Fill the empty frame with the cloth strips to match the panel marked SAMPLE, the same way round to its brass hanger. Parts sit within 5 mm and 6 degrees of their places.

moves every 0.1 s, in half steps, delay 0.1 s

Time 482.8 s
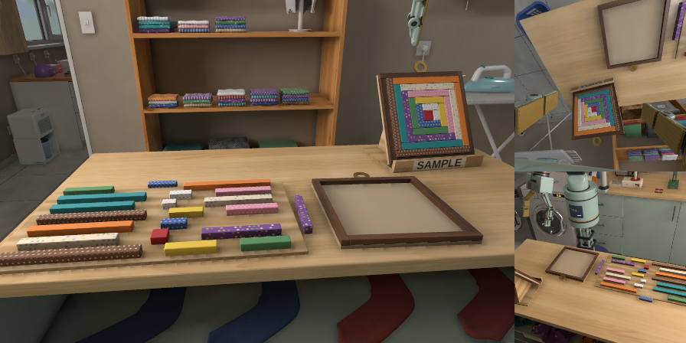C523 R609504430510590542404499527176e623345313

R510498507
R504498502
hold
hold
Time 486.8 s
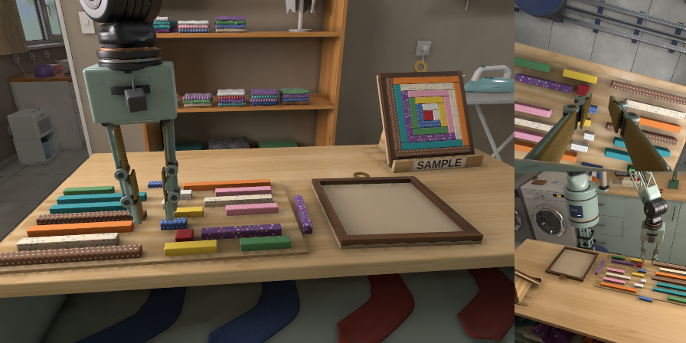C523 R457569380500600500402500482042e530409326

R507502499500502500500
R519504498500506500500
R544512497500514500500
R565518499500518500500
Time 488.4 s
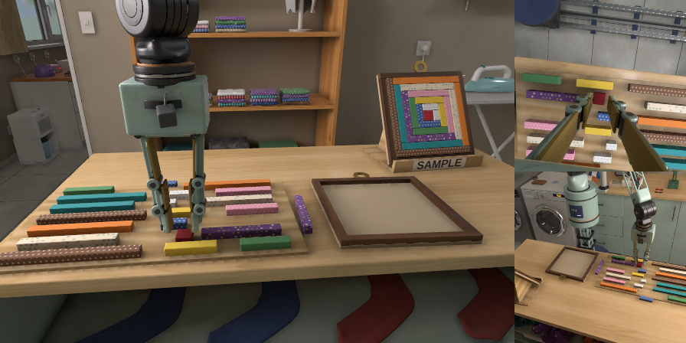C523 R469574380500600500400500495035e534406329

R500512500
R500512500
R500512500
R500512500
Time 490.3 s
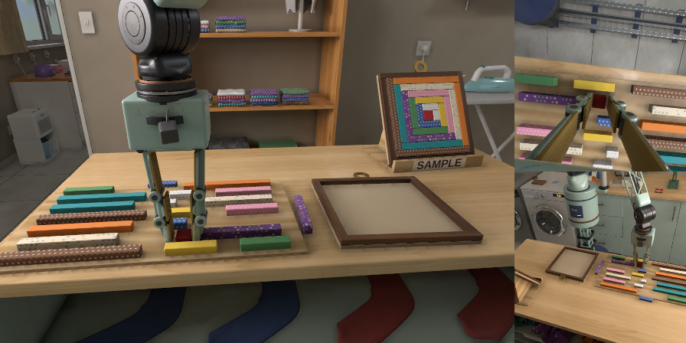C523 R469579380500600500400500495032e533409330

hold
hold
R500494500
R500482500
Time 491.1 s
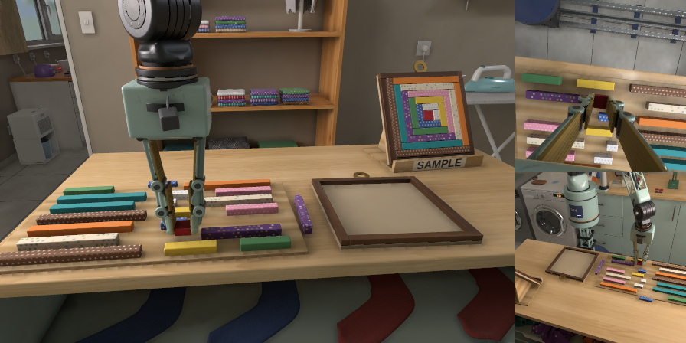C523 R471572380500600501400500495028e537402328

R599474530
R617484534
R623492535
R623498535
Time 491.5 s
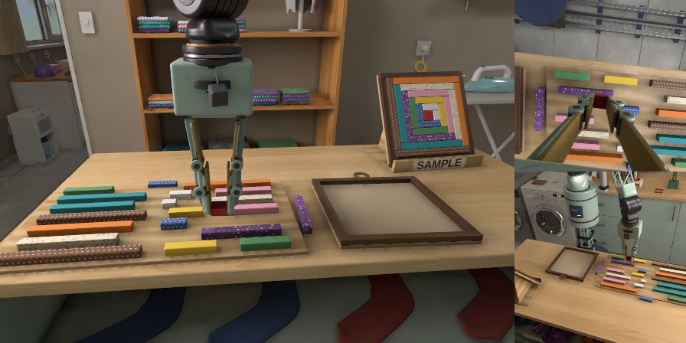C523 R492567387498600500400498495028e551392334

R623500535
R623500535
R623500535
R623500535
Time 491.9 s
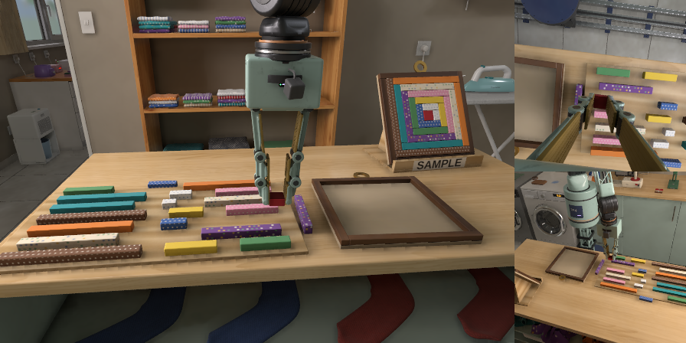C523 R519567394498600500400498495028e566386341

R623500535
R625504536
R622508537
R622512537
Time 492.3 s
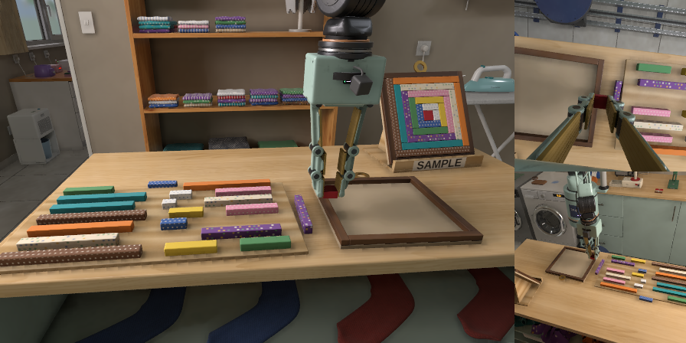C523 R546567402498600500400498495028e582383349

R615518533
R596520528
R568518521
R538514510
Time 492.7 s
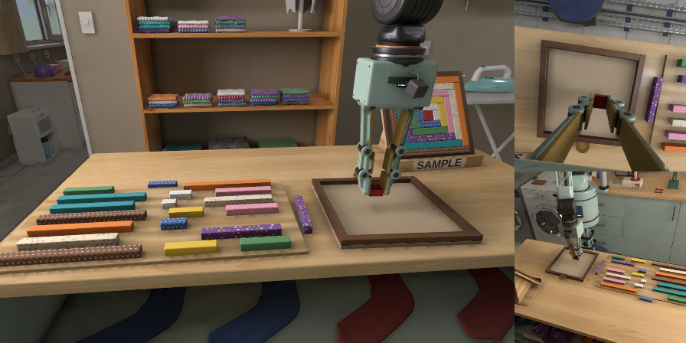C523 R568571408498600499400498496028e594384356

R515508505
hold
R499502502
hold
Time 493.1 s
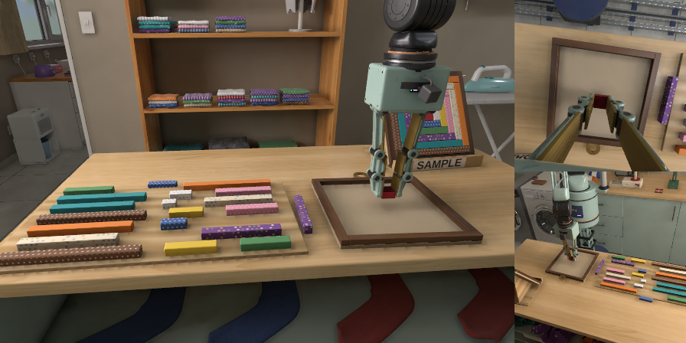C523 R572572409500600500400500495028e595385356

hold
R500508500
R501516498
R500524500
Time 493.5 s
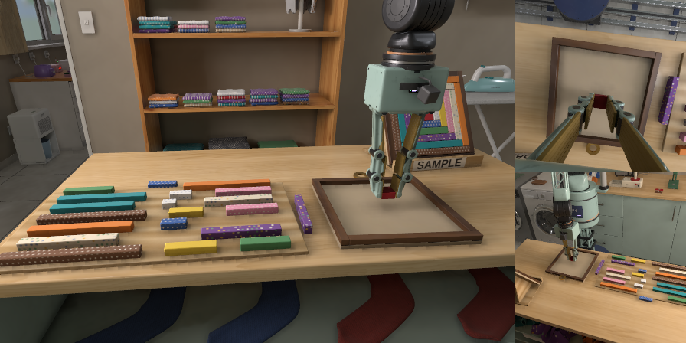C523 R572573409500600500400500495028e594386357

R500524500
R500520500
R500516500
R500510500
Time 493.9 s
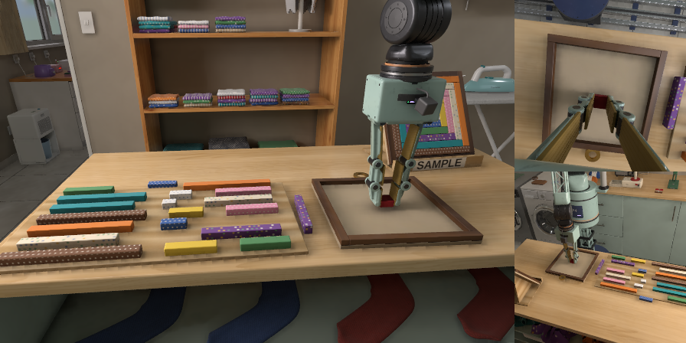C523 R572578409500600499400500495028e593389360

R500506500500500500510
R501502498500500500507
R500500500
hold
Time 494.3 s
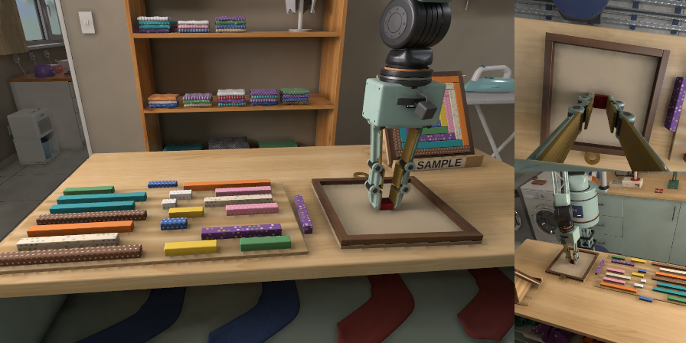C523 R572579409500600500400500495033e593390360

hold
hold
R500488500
R498474499
R494462499
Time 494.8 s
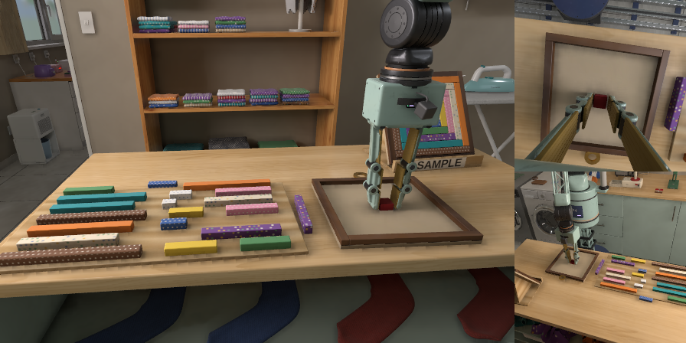C523 R572578409500600500400500495035e593388359

R479458501500500500504
R445462502
R411472500
R386484499
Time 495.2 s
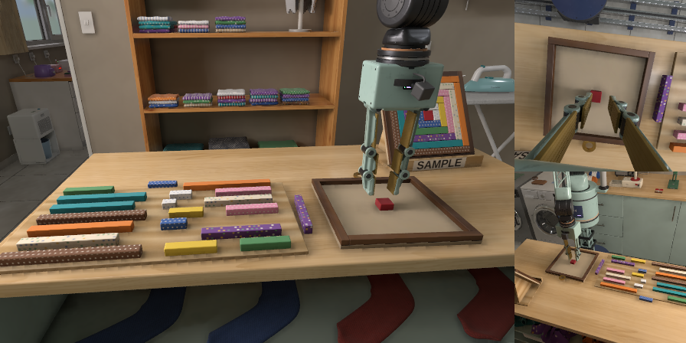C523 R564569409500600500400500496040e589384353

R377492499500498500500
R375498500
R375500500501496503500
R375500500
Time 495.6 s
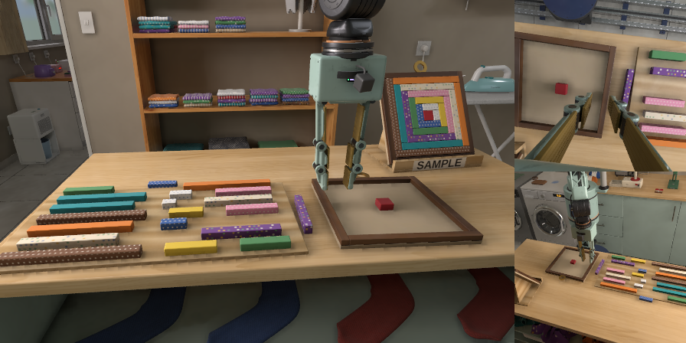C523 R538568409501600500400501495040e573390349

R376500498
R377502501501498503500
R377502499
R377502501
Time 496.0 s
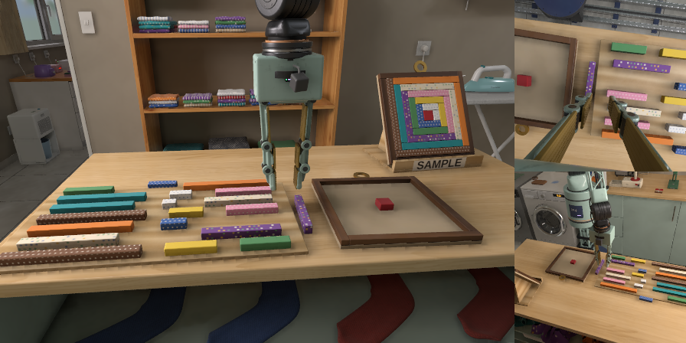C523 R511567409502600500400502493040e558398346

R377502501500498504500
R375502500
R375508500502498505500
R377510501
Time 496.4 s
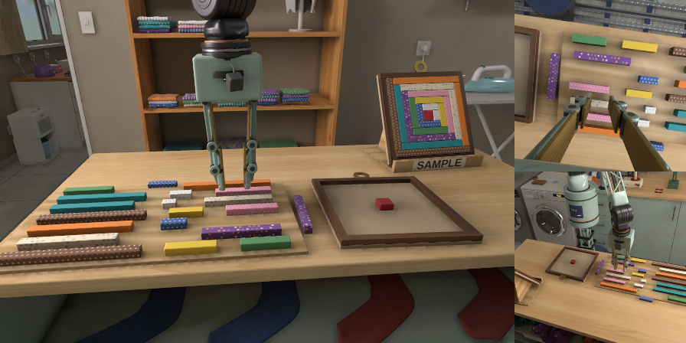C523 R484568409502600499400502492040e544410344

R381512501502498505500
R394516501
R417518501
R450516502
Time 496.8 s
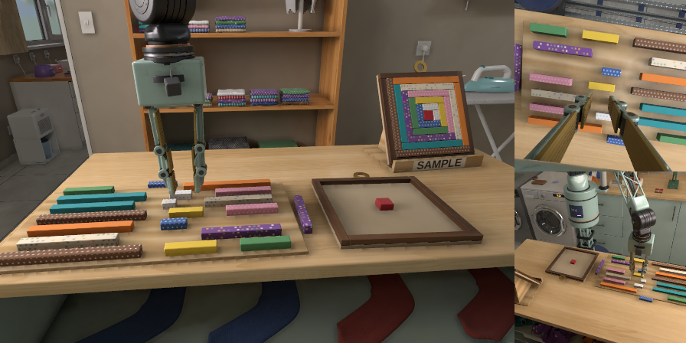C523 R460570409502600499400502491040e532425342

R477510502
R494504504
hold
R502502501501498503500
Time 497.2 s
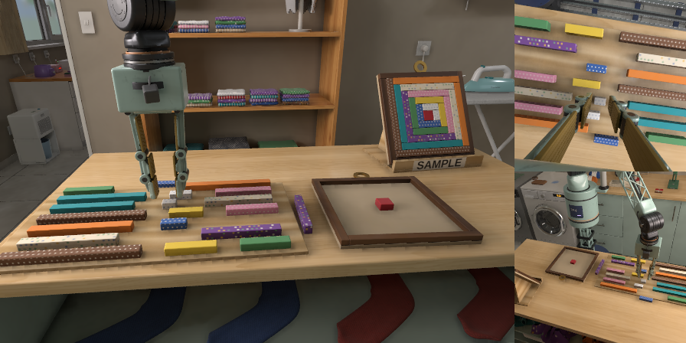C523 R455572409501600499400501491040e531427342

hold
R500500500
hold
R500510500500502500500
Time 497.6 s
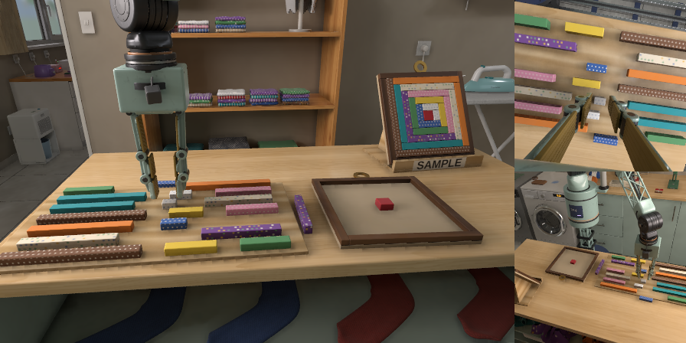C523 R455572409500600500400500490040e531427342

R500520500500504500500
R500528500
R500528500500502500500
R500524500
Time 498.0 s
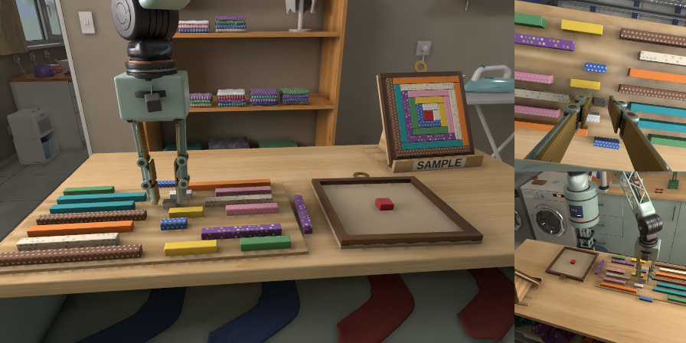C523 R455577409500600500400500492040e530430343

R500518500
R500508500
R500504500502500501481
hold
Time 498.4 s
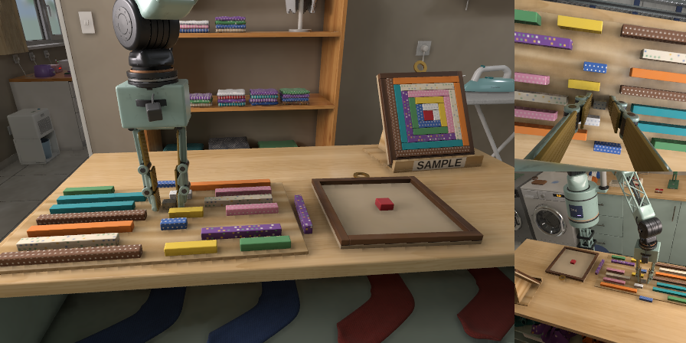C523 R455580409500600500400500492040e530431343

R501500498500500500500
hold
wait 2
R500498500
R500486500500500500490
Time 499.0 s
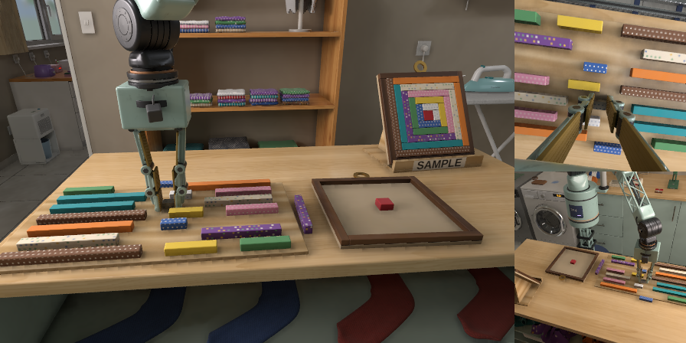C523 R455580409500600500400500492028e530431343

R500472500
R509460500500498500500
R522456500498492499500
R560460501498478499500
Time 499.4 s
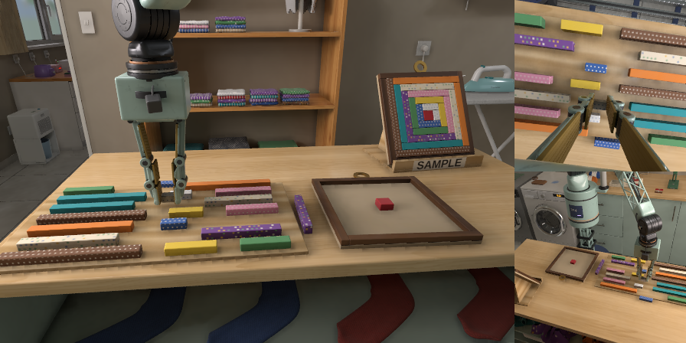C523 R457573409500600500400500491028e533425342

R597468502498466499500
R623480501498460499500
R630488500498456499500
R634496500497454496500
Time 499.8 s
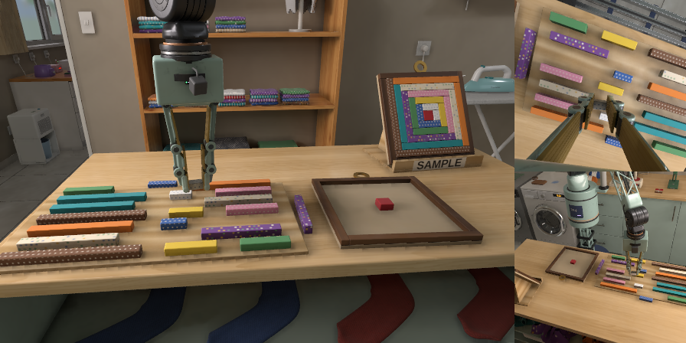C523 R478567409498600501406498466028e546407343

R635498503498452495500
R635498503498452495500
R634500500498454495500
R634500500498454495500
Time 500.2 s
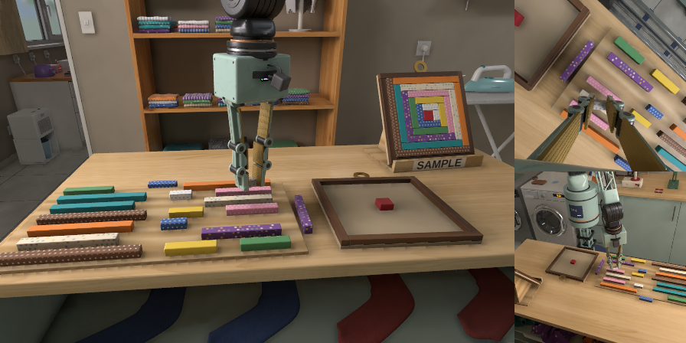C523 R507567409498600501424499435028e562395346

R633500502498454495500
R633500502498454495500
R635502503498452495500
R635504503498454495500
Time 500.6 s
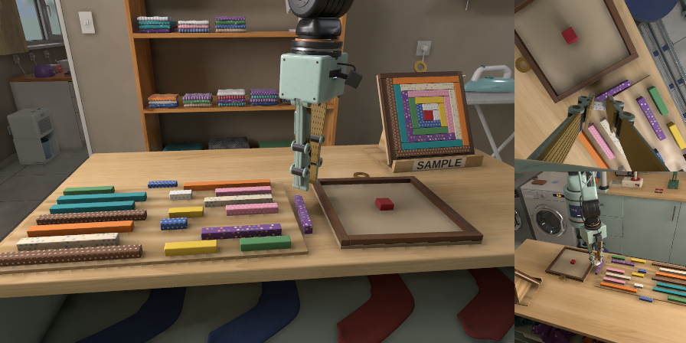C523 R536567409498600501451500413028e577387350

R635506503500454496500
R633510502500454496500
R630514500500454496500
R613518503498460495500
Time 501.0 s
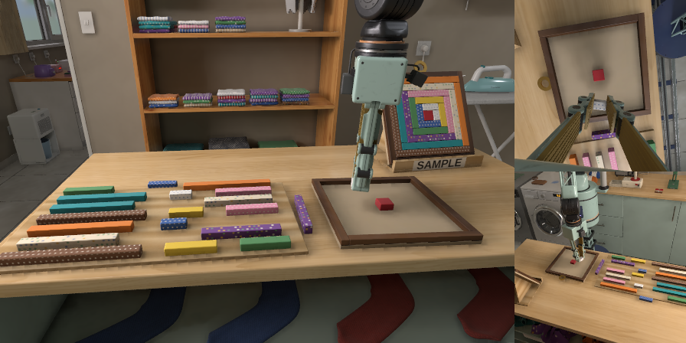C523 R564569410498600501484500401028e594383354

R589520502497470496500
R555518503500482496500
R526512502500492496500
R506506501
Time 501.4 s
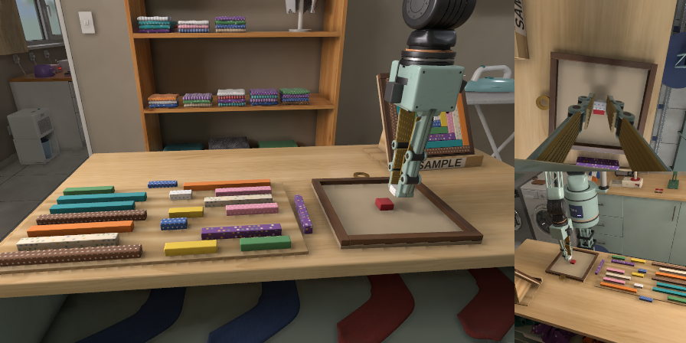C523 R581572410499600500504500400028e601384358

hold
hold
hold
R498508499
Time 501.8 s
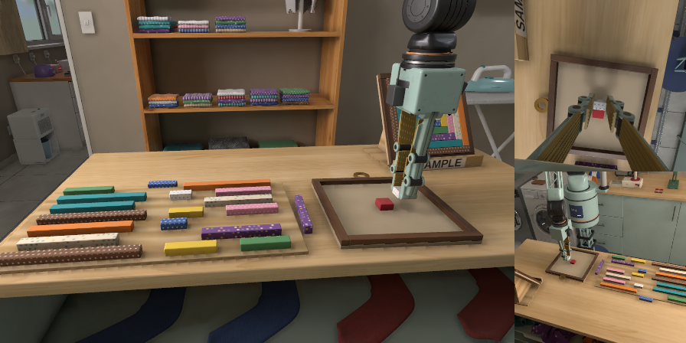C523 R581573410500600500504500400028e600384358

R498518499
R496524500
R496526500
R496522500502500501500
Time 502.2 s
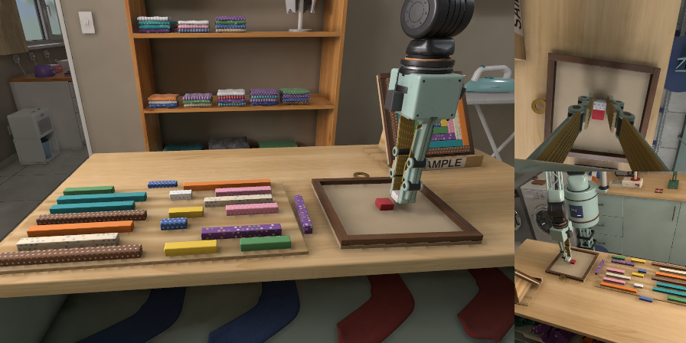C523 R580577410500600499504499400028e599387360

R497516501
R498508499
R500504500500500500510
R500502500500500500508
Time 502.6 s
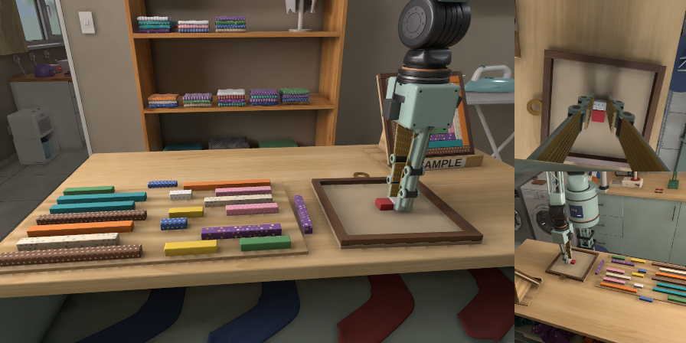C523 R580580410500600500504500400028e598389361

hold
hold
hold
hold
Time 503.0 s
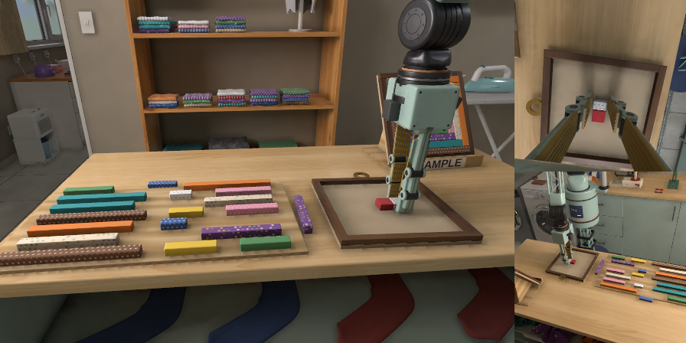C523 R580580410500600500504500400036e598389362

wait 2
R500488500
R497474501
R493460501500502500500
R479456503500508500523
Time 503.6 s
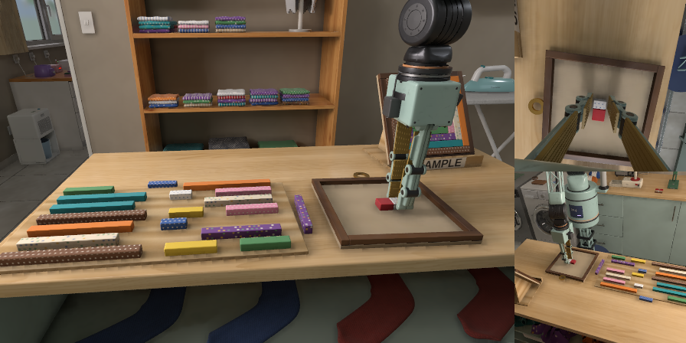C523 R580576410500600500504500400036e599385359

R444462505498520499500
R407470512498532499500
R381482514498542499500
R372490514500546500500
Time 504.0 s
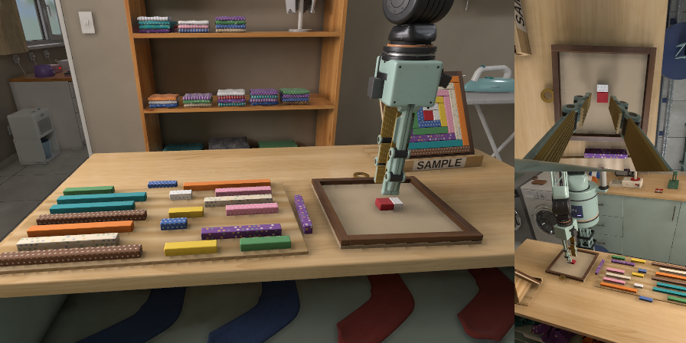C523 R565568412500600500486500401058e590385354

R371498516502546501500
R371502516501546503500
R369502515501546503500
R369502515501546503500
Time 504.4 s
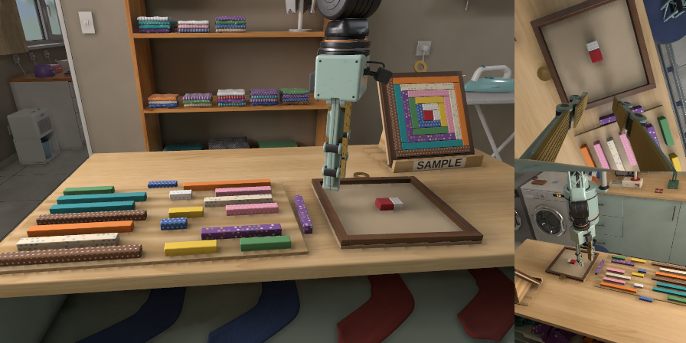C523 R538567415502600499452500412059e574392352

R369502515503546504500
R371502516503546504500
R371502516502544505500
R369502515502544505500
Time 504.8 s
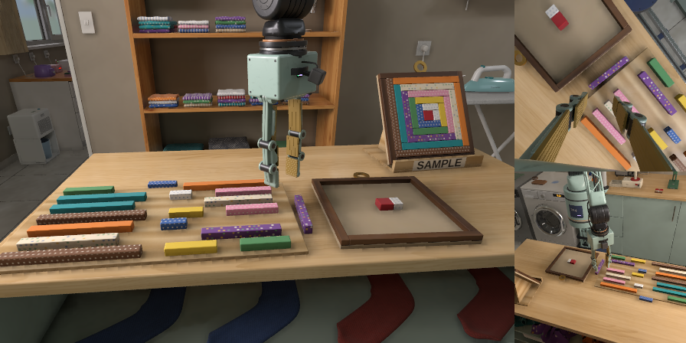C523 R510567418502600499425501434059e559403351

R372504514503546504500
R369506515503546504500
R368512517504546504500
R374514515504544504500
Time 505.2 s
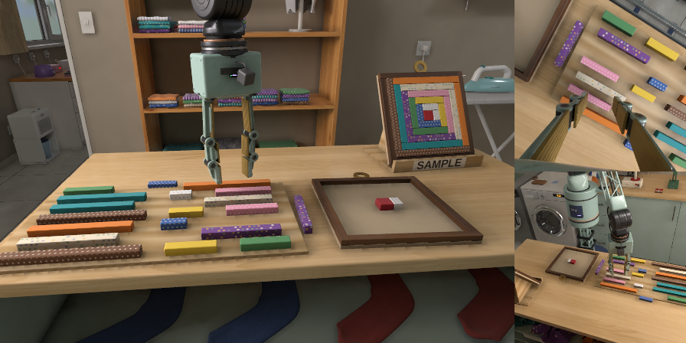C523 R482568421502600499407502464059e544419350

R391518512504538506500
R413520512502530505500
R448516510502518505500
R475512505502508505500
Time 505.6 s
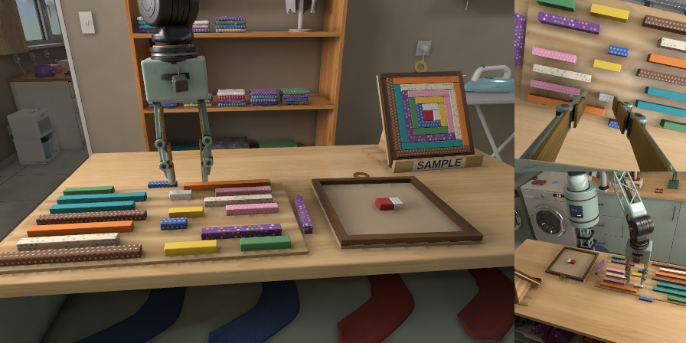C523 R461571423502600499401502489059e534435350

hold
R499502502503500504500
hold
hold
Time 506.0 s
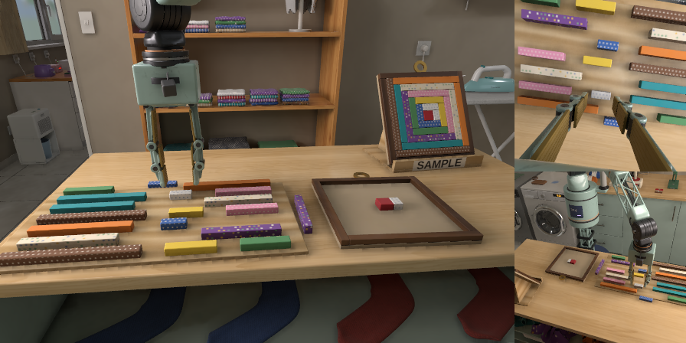C523 R459572424501600500400501491059e534435350

R500510500
R500522500
R500530500
R500528500
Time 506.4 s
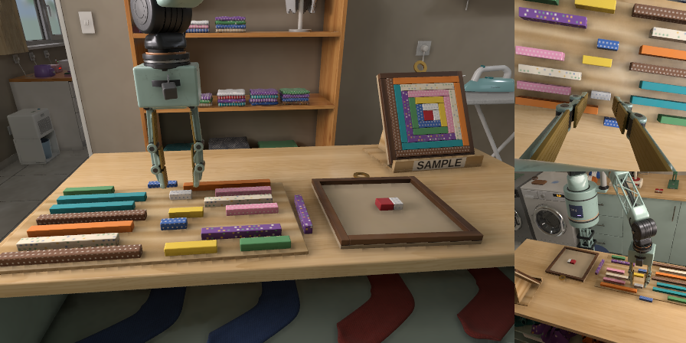C523 R459575424500600500400500491059e534437350

R500522500
R500516500
R500510500
R500504500500498500481
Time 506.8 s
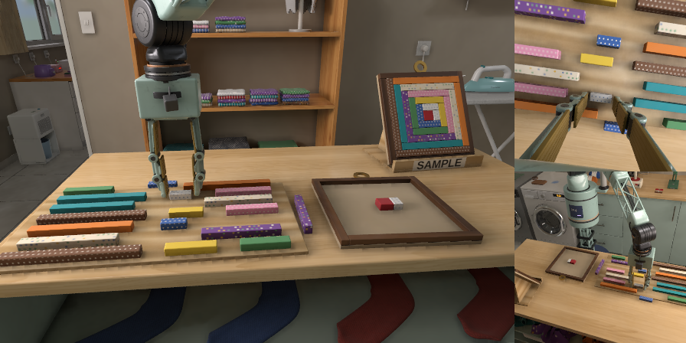C523 R459579424500600500400500491059e533439351

hold
hold
hold
hold
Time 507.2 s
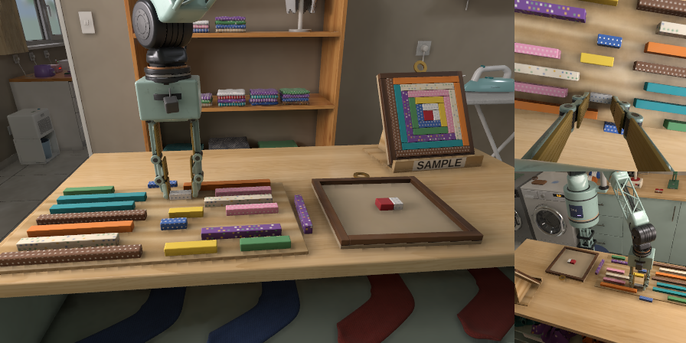C523 R459579424500600500400500490048e533439351

hold
R500498500
R500488500
R501474498
R507460499
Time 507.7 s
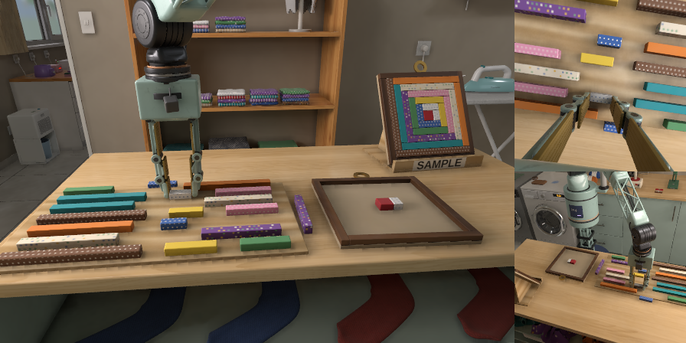C523 R459578424500600500400500490048e534437350

R521454499500502500500
R555458498
R589468496
R612478496
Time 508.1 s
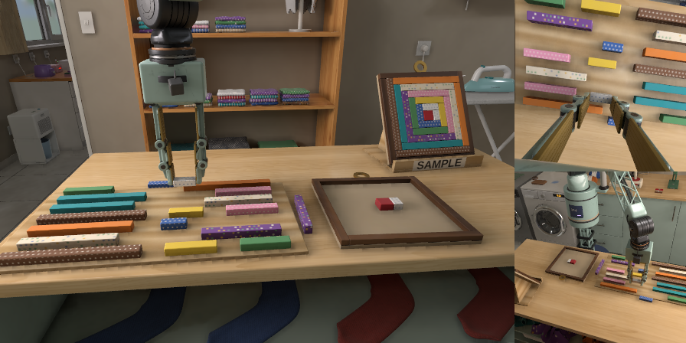C523 R467569423500600501400500491048e541423349

R620486497496502498500
R623496497
R623500495
R623500495497502496500
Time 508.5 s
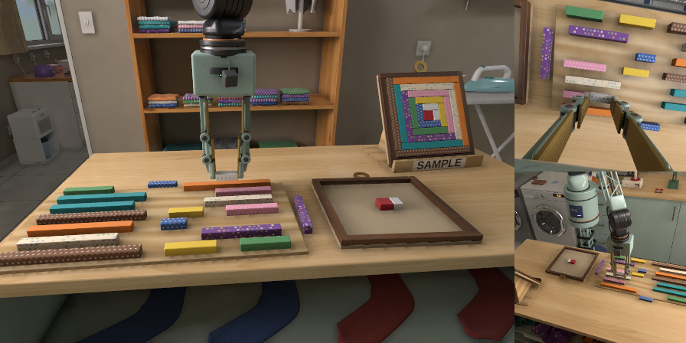C523 R493567422498600501400498492048e555407351

R623498497
R623500497497502496500
R623500497
R623500497498502495500
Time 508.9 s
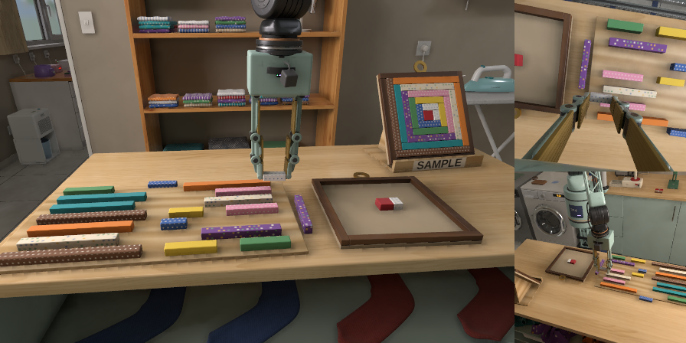C523 R519567421498600501400498493048e569397353

R623500495
R621502496
R621504496497502496500
R623510497
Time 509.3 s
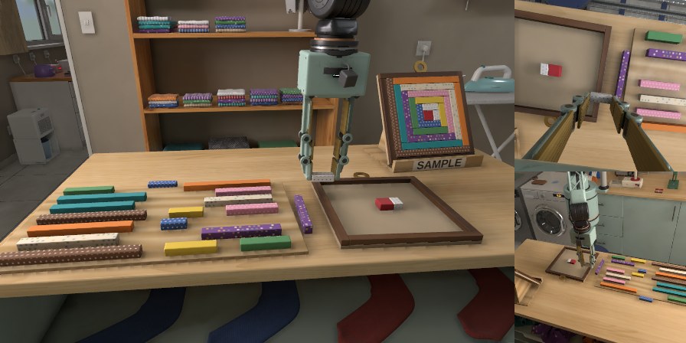C523 R545567420498600501400499494048e584390356

R621514496
R602520497499502497500
R580518497
R548516497
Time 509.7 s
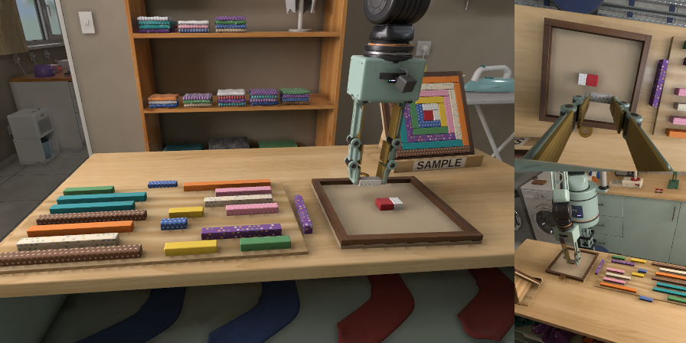C523 R569571419498600500400498495048e596388360

R522510500500500496500
R506506501
hold
hold
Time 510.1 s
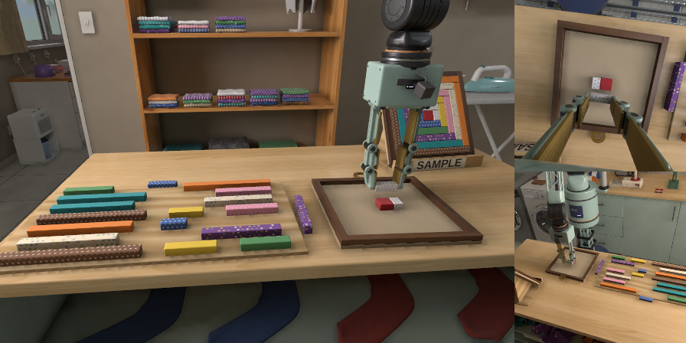C523 R574573419500600500400500496048e597388360

hold
R500508500
R501516498
R500524496
